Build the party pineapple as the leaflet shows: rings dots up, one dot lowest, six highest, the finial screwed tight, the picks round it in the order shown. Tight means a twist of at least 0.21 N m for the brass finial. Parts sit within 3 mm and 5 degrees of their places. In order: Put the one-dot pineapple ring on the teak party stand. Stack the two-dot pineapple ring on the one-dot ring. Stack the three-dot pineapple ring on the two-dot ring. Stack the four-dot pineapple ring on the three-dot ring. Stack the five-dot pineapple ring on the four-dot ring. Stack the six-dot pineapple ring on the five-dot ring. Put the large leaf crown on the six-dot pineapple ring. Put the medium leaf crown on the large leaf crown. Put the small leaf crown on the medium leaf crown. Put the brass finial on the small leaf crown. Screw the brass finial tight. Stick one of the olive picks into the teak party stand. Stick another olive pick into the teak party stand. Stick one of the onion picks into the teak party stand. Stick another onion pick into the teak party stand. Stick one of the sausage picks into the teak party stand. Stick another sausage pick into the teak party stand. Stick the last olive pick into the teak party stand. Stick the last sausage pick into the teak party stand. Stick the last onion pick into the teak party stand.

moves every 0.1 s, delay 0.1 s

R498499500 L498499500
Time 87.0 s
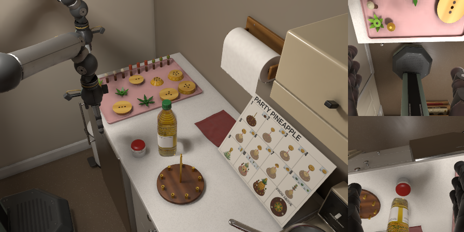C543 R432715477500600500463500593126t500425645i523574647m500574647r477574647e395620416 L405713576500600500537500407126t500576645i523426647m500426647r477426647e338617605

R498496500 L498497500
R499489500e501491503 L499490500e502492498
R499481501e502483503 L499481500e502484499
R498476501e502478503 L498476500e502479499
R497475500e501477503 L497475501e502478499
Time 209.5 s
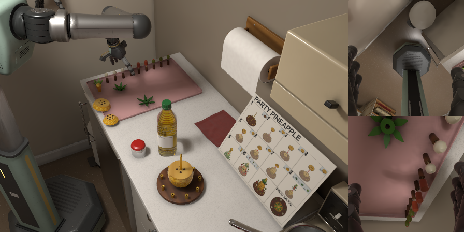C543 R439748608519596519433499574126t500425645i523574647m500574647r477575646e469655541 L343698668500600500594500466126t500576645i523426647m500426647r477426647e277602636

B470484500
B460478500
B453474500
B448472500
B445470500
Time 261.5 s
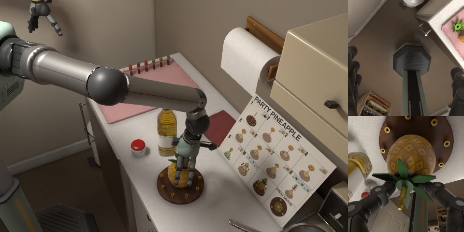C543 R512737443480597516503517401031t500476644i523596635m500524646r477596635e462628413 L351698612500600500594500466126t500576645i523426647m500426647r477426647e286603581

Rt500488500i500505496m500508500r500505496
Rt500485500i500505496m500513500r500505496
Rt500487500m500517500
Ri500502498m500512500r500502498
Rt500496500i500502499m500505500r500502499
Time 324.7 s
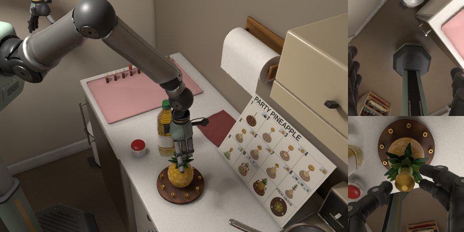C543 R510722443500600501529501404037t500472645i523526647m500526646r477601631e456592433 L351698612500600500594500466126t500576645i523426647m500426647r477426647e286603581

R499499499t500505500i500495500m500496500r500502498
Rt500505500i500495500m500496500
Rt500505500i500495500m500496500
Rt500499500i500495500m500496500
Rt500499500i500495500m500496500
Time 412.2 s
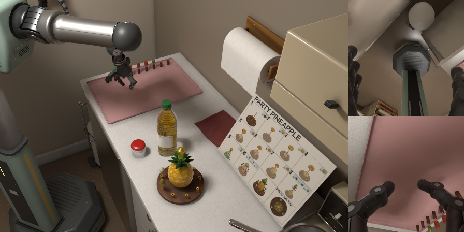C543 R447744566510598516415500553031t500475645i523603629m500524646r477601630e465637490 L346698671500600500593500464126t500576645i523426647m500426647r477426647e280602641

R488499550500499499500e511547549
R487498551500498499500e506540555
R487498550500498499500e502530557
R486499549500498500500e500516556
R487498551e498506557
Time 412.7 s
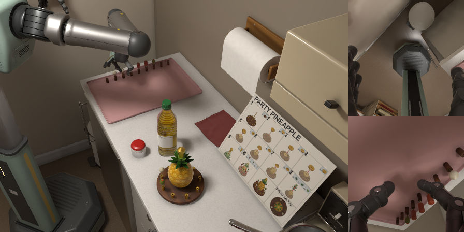C543 R441744594509598516413500550031t500475645i523603629m500524646r477601630e470660517 L346698671500600500593500464126t500576645i523426647m500426647r477426647e280602641

R488498549500499499500e495499556
R487503546500498499500e493493553
R489509540e492490545
R493515525e494494528
R497516509e497501511
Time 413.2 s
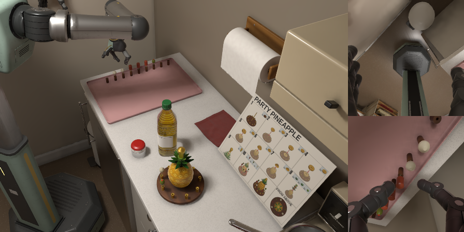C543 R435746619509598516412501548031t500475645i523603629m500524646r477601630e467659546 L346698671500600500593500464126t500576645i523426647m500426647r477426647e280602641

R499510500
hold
R499500498
hold
hold
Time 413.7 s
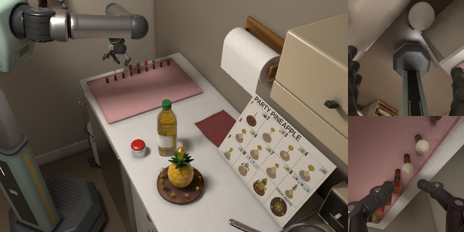C543 R435750620509598517412500548031t500475645i523603629m500524646r477601630e466660548 L346698671500600500593500464126t500576645i523426647m500426647r477426647e280602641

R498506500
R498513500
R497519499
R498520499
R498518499
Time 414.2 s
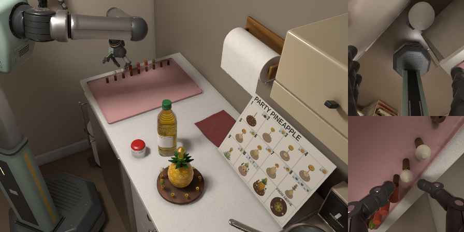C543 R434757620509598516412500548031t500475645i523603629m500524646r477601630e465662549 L346698671500600500593500464126t500576645i523426647m500426647r477426647e280602641

R498512500
R499506499
hold
hold
hold
hold
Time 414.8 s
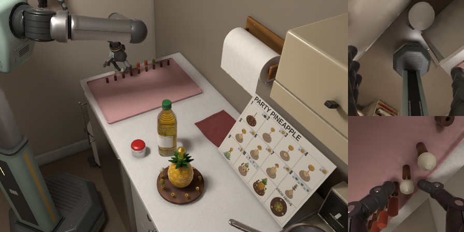C543 R435762620509598517412500548031t500475645i523603629m500524646r477601630e464665549 L346698671500600500593500464126t500576645i523426647m500426647r477426647e280602641

hold
R498498500
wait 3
Rt500503500m500497500
Rt500504500m500495500
hold
Rt500504500m500495500
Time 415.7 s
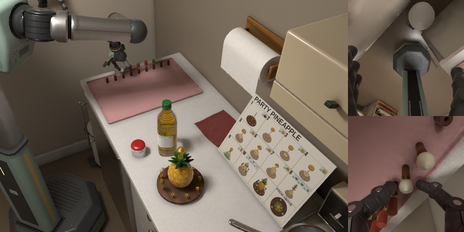C543 R434762620509598517412500548026t500477644i523603629m500521646r477601630e464665549 L346698671500600500593500464126t500576645i523426647m500426647r477426647e280602641

Rt500504500m500495500
Rt500504500m500495500
Rt500504500m500495500
Rt500501500i500500501m500497499r500501499
Rt500504499i500497503m500492497r500499500
Rt500507497i500494505m500488494r500496504
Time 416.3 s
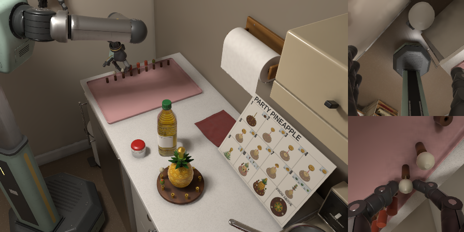C543 R434762620509598517412500548017t500481645i523603629m500516647r477601631e464665549 L346698671500600500593500464126t500576645i523426647m500426647r477426647e280602641

R499493499i500494505m500488495r500493505
R499482499t500509497i500494505m500488496r500494505
R499472498i500494505r500493505
R500466496500501500500i500493505r500493504e505481498
R508469486501505500500i500493505r500495503e507475490
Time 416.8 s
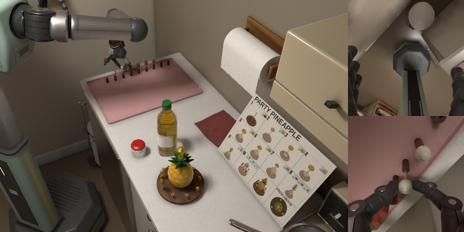C543 R434755620509598517412500548015t500482644i523595635m500515646r477592638e465662548 L346698671500600500593500464126t500576645i523426647m500426647r477426647e280602641

R518479471501511499500i500493504m500487495r500495503
R525489460501515499500i500494504r500494504
R528493455501517499500
R529495455501518499500i500495502r500497501
R529496456501518500500i500498501r500500499
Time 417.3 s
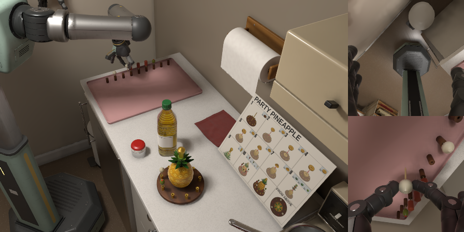C543 R445745605514598517424500565015t500482644i523586642m500515646r477583643e470654532 L346698671500600500593500464126t500576645i523426647m500426647r477426647e280602641

R528496457500519500500i500498501r500500499
R528497457499521501500i500497501r500497501
R528499458498523503500
R529500458497525504500
R530500458497527504500i500497501r500498501
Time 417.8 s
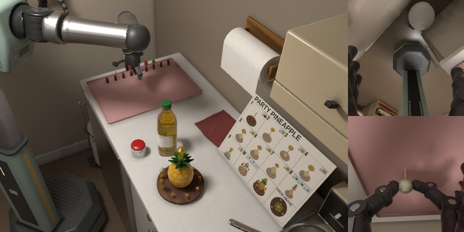C543 R461744581517598510453499588015t500482644i523580644m500515646r477580644e470649508 L346698671500600500593500464126t500576645i523426647m500426647r477426647e280602641

R531499458498529503500
R531499460500529500500
R532498460501530498500
R532497460502529497500
R533497460503530496500
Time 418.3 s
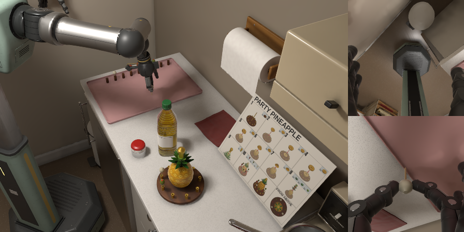C543 R479744559517599499506500600015t500482644i523578645m500515646r477578645e466645492 L346698671500600500593500464126t500576645i523426647m500426647r477426647e280602641

R533497462504530495500e490495477
R535497462503530495500e490496481
R534496463504530494500e491498483
R534496461503531493500e492496487
R534496461503531493500e494498490
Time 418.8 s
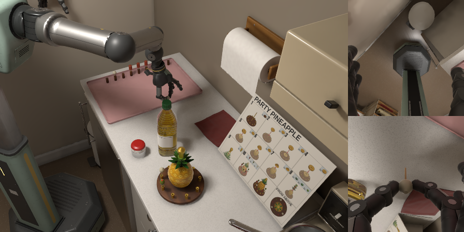C543 R499743538523597494558491581015t500482644i523577645m500515646r477578645e460641479 L346698671500600500593500464126t500576645i523426647m500426647r477426647e280602641

R533496462504530494500
R531497461504529494500
R530497458503529495500
R528497457503529496500
R525498455502529497500
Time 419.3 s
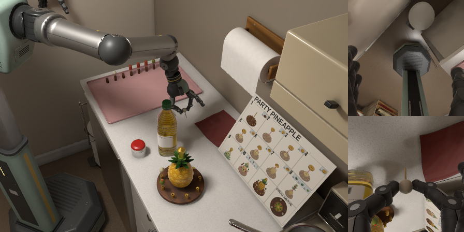C543 R517741516528595485591479536015t500482644i523577645m500515646r477578645e457640474 L346698671500600500593500464126t500576645i523426647m500426647r477426647e280602641

R521499453502527499500
R517499451503525501500
R510500450503523503500
R502502449503520505500e502505502
R496503449503516507500e502506503
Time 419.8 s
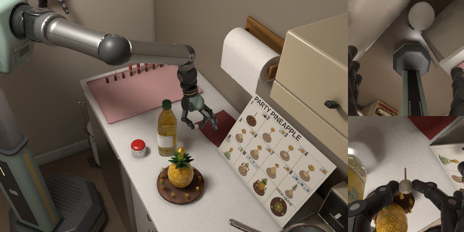C543 R528741493519596478597478490015t500482644i523577645m500515646r477578645e457640474 L346698671500600500593500464126t500576645i523426647m500426647r477426647e280603641

R491503447503514509500
R489506449503513510500
R490509454503511510500
R493512466502508507500
R496516482501505503500
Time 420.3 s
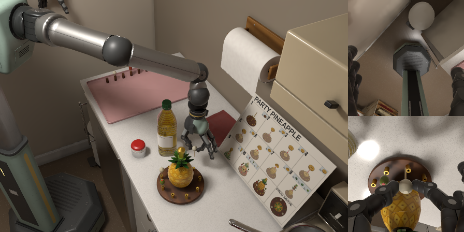C543 R524745463496598482592497460015t500482644i523577645m500515646r477578645e460643479 L346698671500600500593500464126t500576645i523426647m500426647r477426647e280603641

R497513495
R498505498
hold
R498499499500500500500
hold
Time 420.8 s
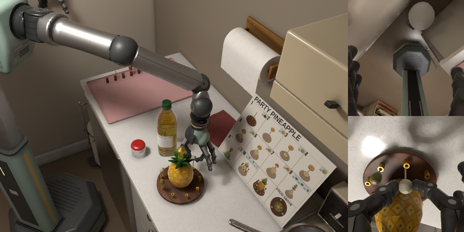C543 R524750459492598483590500456015t500482644i523577645m500515646r477578645e462646483 L346698671500600500593500464126t500576645i523426647m500426647r477426647e280603641

hold
hold
hold
hold
R498499499499500500500
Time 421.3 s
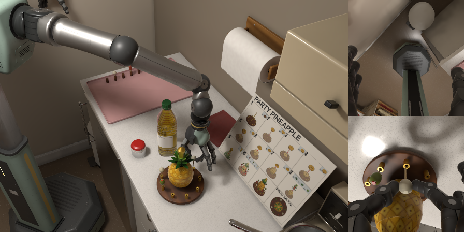C543 R524751459492598483590500456015t500482644i523577645m500515646r477578645e462647484 L346698671500600500593500464126t500576645i523426647m500426647r477426647e280603641

R499500498
R499501498499500500500
R499500499
hold
hold
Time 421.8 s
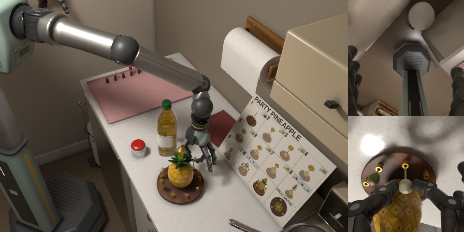C543 R524751458492598481590499456015t500482644i523577645m500515646r477578645e463647485 L346698671500600500593500464126t500576645i523426647m500426647r477426647e280603641

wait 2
R498499499
hold
R498500499
hold
R498501500
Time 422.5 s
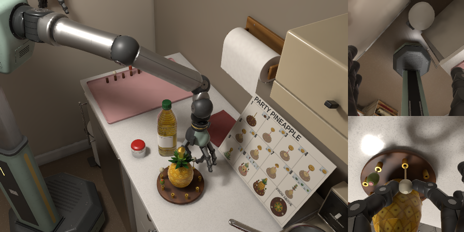C543 R524752458492598481590499456015t500482644i523577645m500515646r477578645e463647485 L346698671500600500593500464126t500576645i523426647m500426647r477426647e280603641

R498502500
R498503500
R498503499
R498505500
R498508500
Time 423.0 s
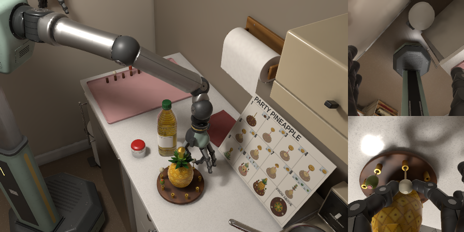C543 R524754458492598481590499456015t500482644i523577645m500515646r477578645e463648486 L346698671500600500593500464126t500576645i523426647m500426647r477426647e280603641

R498508500
R498506499
R498503499
hold
R498499500
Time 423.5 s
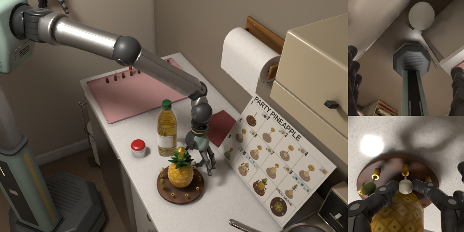C543 R524758458491598481590499456015t500482644i523577645m500515646r477578645e464649487 L346698671500600500593500464126t500576645i523426647m500426647r477426647e280603641

hold
Rt500506498m500491497
Rt500502499m500497499
Rt500499500m500501500
hold
Rt500499500
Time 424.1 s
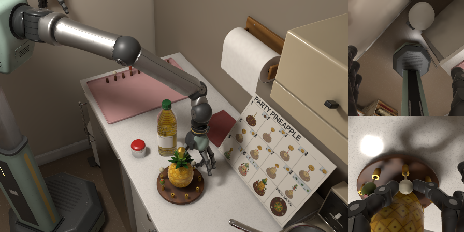C543 R524758458492598481590499456018t500481644i523577645m500517647r477578645e464649487 L346698671500600500593500464126t500576645i523426647m500426647r477426647e280603641

Rt500499500m500501500
Rt500497500m500503500
Rt500495500m500505500
Rt500496500i500506497r500506497
Rt500498500i500513493r500513493
R499497500i500514492r500514492
R501489505i500513492m500501500r500513491
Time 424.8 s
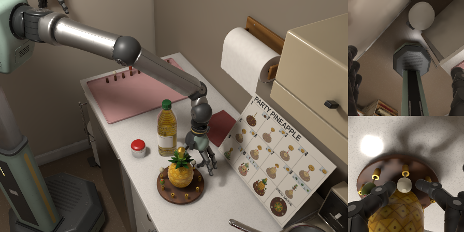C543 R524758458492598481590499456027t500476645i523586641m500522647r477587641e464649487 L346698671500600500593500464126t500576645i523426647m500426647r477426647e280603641

R504479512i500511493r500512491
R508475523t500499500i500509494
R511476535500499500500i500507494
R508481545500494500500r500503497
R501486549500489500500
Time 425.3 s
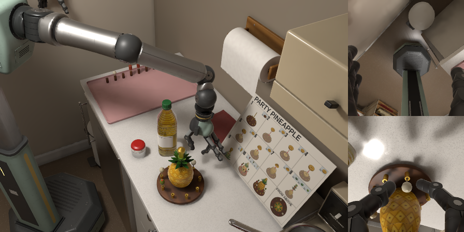C543 R529748470493598481591499458029t500476645i523600631m500522647r477600631e465648490 L346698671500600500593500464126t500576645i523426647m500426647r477426647e280603641

R492491549501484500500i500502498r500502499
R486495550501480500500i500502498r500501500
R483496550501478501500
R484497549501478501500
R484498551501478500500i500505495
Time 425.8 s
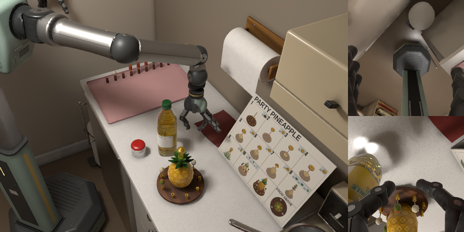C543 R525744497498598481600500490029t500476645i523597634m500522647r477603629e463645485 L346698671500600500593500464126t500576645i523426647m500426647r477426647e280603641

R484498551501478500500
R484498549501478501500
R484497548501478501500
R484497548501479500500
R483497550502478500500r500500499
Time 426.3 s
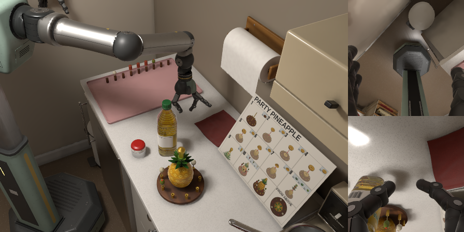C543 R517744525505598483595500532029t500476645i523598634m500522647r477602630e464645488 L346698671500600500593500464126t500576645i523426647m500426647r477426647e280603641

R482498548501478501500
R481497549501478501500r500501499
R480497549501478500500
R481497547501479500500r500503498
R479497547501478501500r500503497
